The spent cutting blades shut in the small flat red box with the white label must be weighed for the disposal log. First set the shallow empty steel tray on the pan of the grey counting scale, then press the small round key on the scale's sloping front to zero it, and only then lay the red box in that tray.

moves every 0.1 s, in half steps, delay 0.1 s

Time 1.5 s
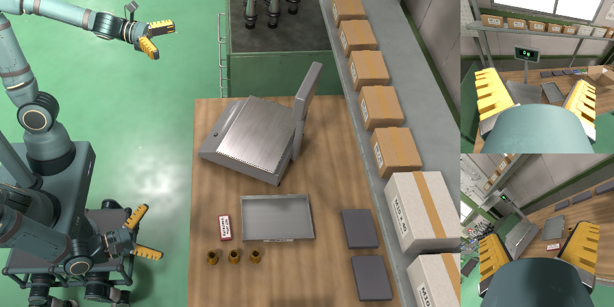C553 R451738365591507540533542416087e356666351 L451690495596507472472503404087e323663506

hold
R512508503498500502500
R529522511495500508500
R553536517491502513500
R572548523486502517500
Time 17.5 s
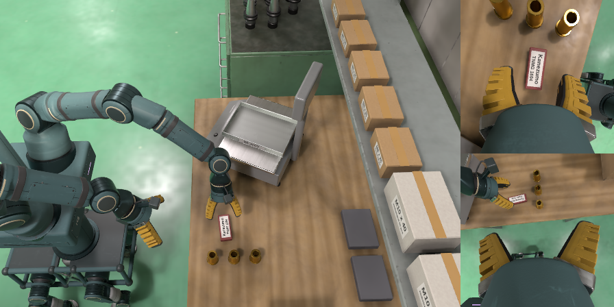C553 R450749376557582504507500400087e353663358 L493801409506587452401500487065e420716454

L502554482
L501540486502500500468
L501524494
L500514498
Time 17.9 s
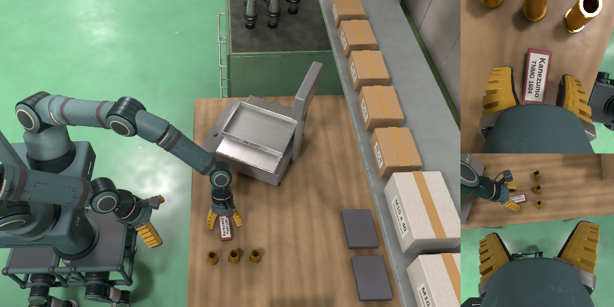C553 R450749376557582504507500400087e353663358 L493812405505589455401500487065e422725450

L502506500
hold
hold
hold
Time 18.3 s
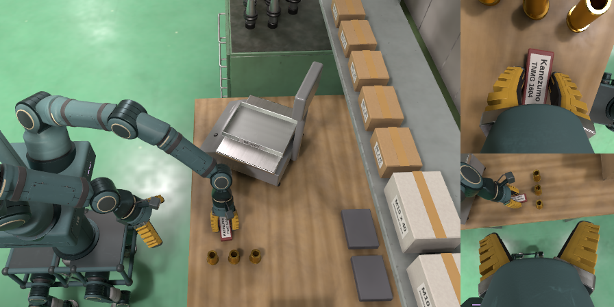C553 R450749376557582504507500400087e353663358 L493814405506589455401500487038e422727450

hold
L498502500500500500495
hold
hold
hold
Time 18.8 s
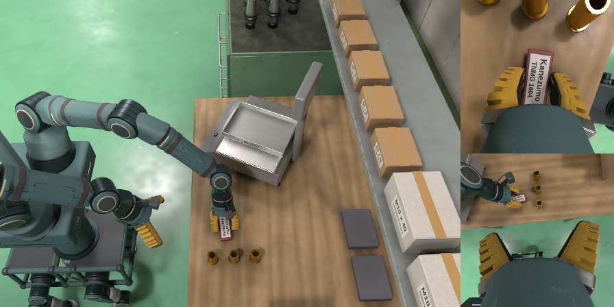C553 R450749376557582504507500400087e353663358 L493814405506589455401500487038e422726450

L502484502
L502464504
L504442504
L501436506
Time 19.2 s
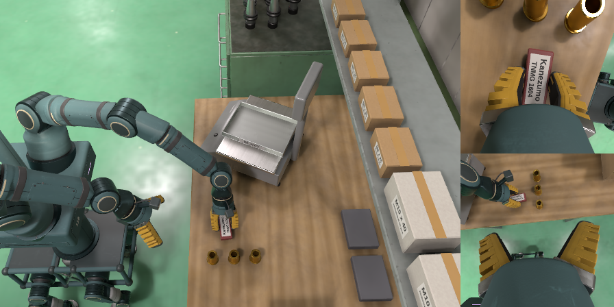C553 R450749376557582504507500400087e353663358 L493810406506589455401500487038e421724450

L502444504
L502462504
L500480502
hold
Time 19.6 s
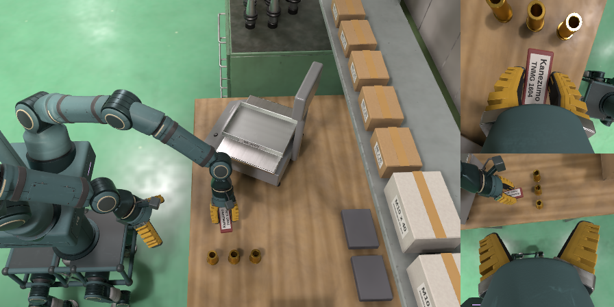C553 R450749376557582504507500400087e353663358 L494799407506589455401500487038e419717451

hold
hold
L506484517500492500500
L515468536500482500500
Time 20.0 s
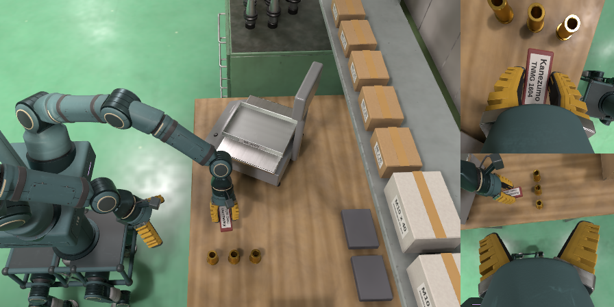C553 R450749376557582504507500400087e353663358 L494798407506589455401500487038e419716451

L521450556500472500500
L525444569500466500500
L527444575500464500500
L528450579500462500500
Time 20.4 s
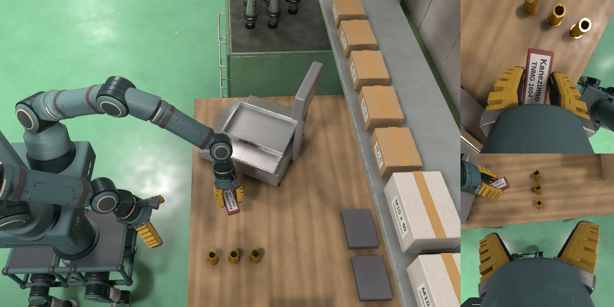C553 R450749376557582504507500400087e353663358 L498788419515589458406500466038e417709456

L530454583500462500500
L530462583502464500500
L532468588502464500500
L532474586500464500500
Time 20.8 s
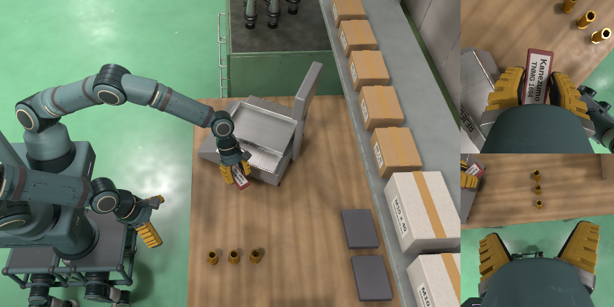C553 R450749376557582504507500400087e353663358 L505779437526589464419500442038e415702461

L533480590500462500500
L533484592500462500500
L533490594500464500500
L535496594500464500500e513520515
